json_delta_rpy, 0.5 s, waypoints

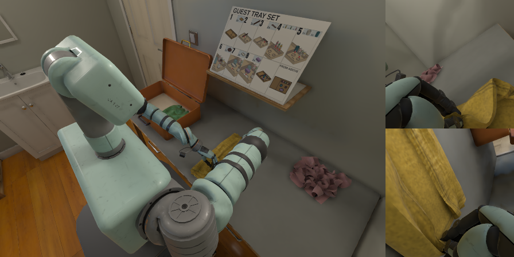R 622 -37 31, 39 -21 -90, 22 97 -13, 0, tips 12 46 99, 19 44 105, 4 33 98. L 355 7 56, 0 -32 -95, -47 83 -29, 0, tips 15 -36 102, 18 -48 105, 8 -47 105. Base. Camera 5 -332 836, 42 55 -72, 75 -66 -7

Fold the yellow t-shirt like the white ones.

{"right": {"position": {"x": 0.4, "y": 6.6, "z": -10.3}, "rotation": {"roll": -5.2, "pitch": -0.1, "yaw": 0.0}, "thumb": {"thumb_x": 5.8, "thumb_y": 23.1, "thumb_z": -17.0}, "index": {"index_x": -3.3, "index_y": -24.4, "index_z": -14.3}, "middle": {"middle_x": -0.3, "middle_y": -0.6, "middle_z": 0.5}}, "left": {"position": {"x": 0.0, "y": 10.0, "z": -29.7}, "rotation": {"roll": -2.9, "pitch": 0.1, "yaw": -0.1}, "thumb": {"thumb_x": 3.0, "thumb_y": -29.3, "thumb_z": -18.9}, "index": {"index_x": -1.8, "index_y": 24.5, "index_z": -13.4}, "middle": {"middle_x": -3.0, "middle_y": 12.2, "middle_z": -6.5}}, "base": {"forward": -0.1, "left": 0.1, "turn_left": 0.0}}
